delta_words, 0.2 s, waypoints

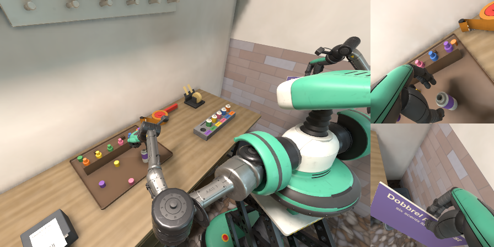R 681 375 855, 0 100 0, -1 0 100, 0, tips 15 39 124, 25 52 125, 7 52 125, -10 43 56, -22 42 51. L -198 609 557, 1 100 5, 80 2 -59, 50, tips 15 -14 125, 23 -80 126, 6 -79 125, -10 -40 66, -21 -39 60. Base. Camera 717, 1 63 77, 100 -2 0

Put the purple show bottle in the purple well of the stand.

R right 0t502519492i497491496m499490495r500499500l500500500 L down 8 tipaway 0 close 6t501495500i500502500m500501500r500500500l500500500 B500500499
